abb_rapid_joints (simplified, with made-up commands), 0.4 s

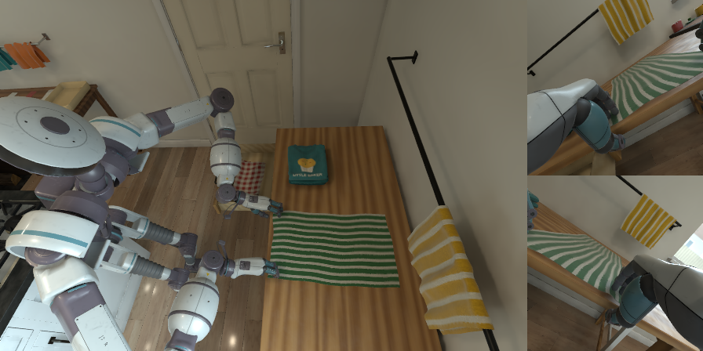R joints 97 49 -114 128 -10 -79 107, 621 -123 788, 42 1 -91, 91 0 42, 44, tips 21 26 154, 30 91 155, 6 91 154. L joints 99 52 -115 128 -10 -77 107, 624 146 787, 42 1 -91, -91 0 -42, 48, tips 21 -24 153, 30 -92 155, 6 -93 155. Torso joints 439. Base. Camera 758 -407 1886, -14 57 -81, 99 8 -12
T_ROB_R: MoveAbsJ [97.3,49.2,-113.6,128.4,-9.8,-79.1,107.4], v10, fine, tool0;
T_ROB_R: g_MoveTo 44.4;
T_ROB_R: Set_thumb [21.2,25.8,153.5];
T_ROB_R: Set_index [29.8,90.6,154.5];
T_ROB_R: Set_middle [5.7,90.6,154.4];
T_ROB_L: MoveAbsJ [98.5,51.6,-115.0,128.3,-10.2,-77.2,107.5], v10, fine, tool0;
T_ROB_L: g_MoveTo 47.9;
T_ROB_L: Set_thumb [21.1,-23.9,153.1];
T_ROB_L: Set_index [30.0,-91.9,154.9];
T_ROB_L: Set_middle [5.6,-92.5,154.7];
Set_torso [439.2];
Set_base [0.0,0.0,0.0];

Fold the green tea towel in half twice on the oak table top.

T_ROB_R: MoveAbsJ [96.8,49.1,-113.6,127.9,-10.1,-78.9,107.6], v20, fine, tool0;
T_ROB_R: g_MoveTo 44.3;
T_ROB_R: Set_thumb [21.1,25.8,152.8];
T_ROB_R: Set_index [29.8,91.3,154.6];
T_ROB_R: Set_middle [5.7,90.3,154.4];
T_ROB_L: MoveAbsJ [98.1,51.4,-115.0,127.8,-10.5,-77.0,107.7], v10, fine, tool0;
T_ROB_L: g_MoveTo 47.5;
T_ROB_L: Set_thumb [21.0,-24.2,153.1];
T_ROB_L: Set_index [30.0,-91.8,154.9];
T_ROB_L: Set_middle [5.6,-93.0,154.8];
